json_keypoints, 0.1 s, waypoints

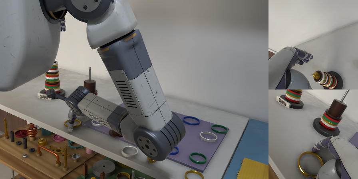R 429 -42 4, 16 28 -95, 98 5 18, 83, tips 15 15 108, 22 95 126, 4 131 118, -15 128 112, -33 114 95. L 640 109 338, 0 0 -100, -100 0 0, 96, tips 15 12 123, 21 -106 124, 4 -106 125, -13 -107 122, -28 -104 102. Base. Camera -427 -375 468, 94 11 -32, 14 -99 7
{"right": {"points": [410.6, -75.9, 117.4, 378.8, -44.5, -5.3, 480.1, -38.9, 13.2], "thumb": [15.5, 15.1, 108.2], "index": [21.5, 95.3, 125.6], "middle": [4.2, 131.2, 118.5], "ring": [-15.0, 127.8, 112.3], "little": [-32.6, 114.1, 95.2]}, "left": {"points": [640.3, 109.4, 457.9, 582.3, 109.3, 337.9, 698.3, 109.5, 337.9], "thumb": [15.0, 12.0, 123.1], "index": [21.1, -105.6, 124.2], "middle": [4.0, -106.2, 125.3], "ring": [-12.6, -106.9, 121.5], "little": [-28.2, -104.4, 102.2]}, "base": [0.0, 0.0, 0.000]}

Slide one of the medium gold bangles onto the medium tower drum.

{"right": {"points": [408.2, -75.6, 116.8, 380.3, -43.7, -5.7, 476.6, -38.7, 13.1], "thumb": [15.2, 16.7, 106.9], "index": [21.5, 84.3, 126.6], "middle": [4.2, 130.9, 118.6], "ring": [-15.3, 127.6, 113.0], "little": [-32.9, 114.6, 94.9]}, "left": {"points": [640.3, 108.8, 458.2, 582.2, 108.7, 338.2, 698.2, 108.8, 338.2]}, "base": [0.0, -0.3, 0.000]}
